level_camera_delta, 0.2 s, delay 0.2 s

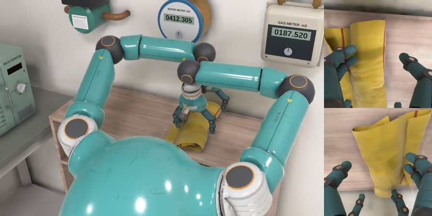R 87 724 1067, 10 97 23, -90 -1 44, 101, tips 0 -60 145, 12 58 147, -12 58 146. L 149 714 1178, 14 96 25, 89 -1 -45, 80, tips 0 49 145, 12 -48 146, -12 -48 147. Base. Camera 789, -2 52 85, 100 3 0

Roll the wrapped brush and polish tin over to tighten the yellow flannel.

R495505503500500500501t500500500i500500500m500500500 L491505505500500500501t500501500i500500500m500500500 B500500500
